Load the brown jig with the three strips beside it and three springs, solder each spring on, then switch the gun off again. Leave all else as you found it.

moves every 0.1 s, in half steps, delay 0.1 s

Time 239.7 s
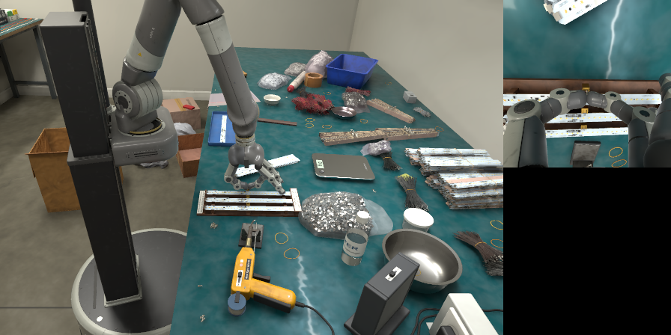C533 R504674490509600501600491503000t500488657i530611668m500509660r470611668e453517494

hold
hold
hold
hold
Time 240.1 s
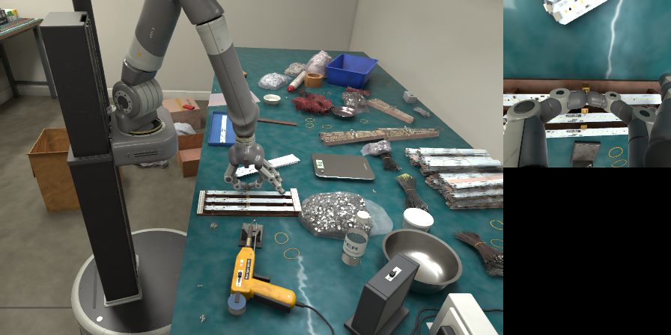C533 R504674490509600501600491503000t500488657i530611668m500509660r470611668e453517494

hold
hold
hold
hold
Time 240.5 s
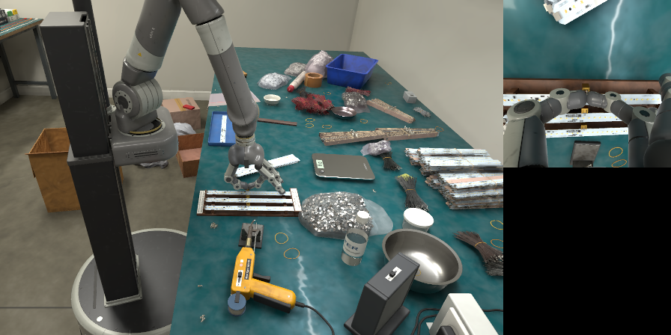C533 R504674490509600501600491503000t500488657i530611668m500509660r470611668e453517494

hold
hold
hold
hold
